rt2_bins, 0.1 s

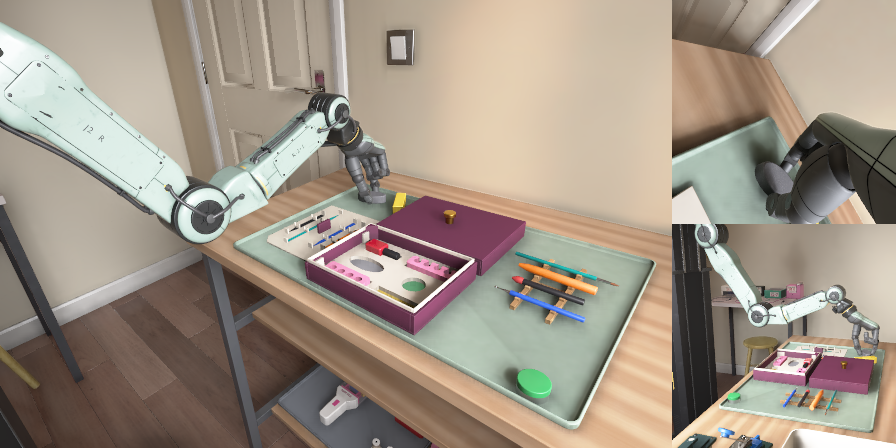R 742 171 27, 16 -21 -96, 82 58 0, 17, tips 19 30 149, 20 80 150, 8 53 79, -13 49 71. Camera 206 -623 422, 42 79 -45, 86 -50 -7

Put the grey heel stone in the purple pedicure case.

0 128 128 135 128 128 128 249 128 128 128 128 128 128 128 129 127 128 129 126
